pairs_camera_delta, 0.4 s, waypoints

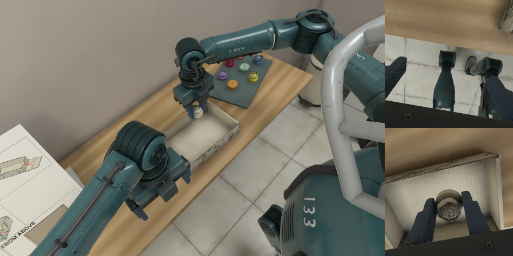R 13 -53 738, 9 59 81, 75 -57 33, 35. L -60 149 527, 8 59 80, 75 -57 34, 110. Base. Camera 1477, -9 -59 -80

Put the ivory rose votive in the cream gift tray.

R: position x=-69 y=+56 z=-16 rotation rx=+0.0 ry=-0.2 rz=+0.1 grip=-4 | L: position x=+0 y=+0 z=+0
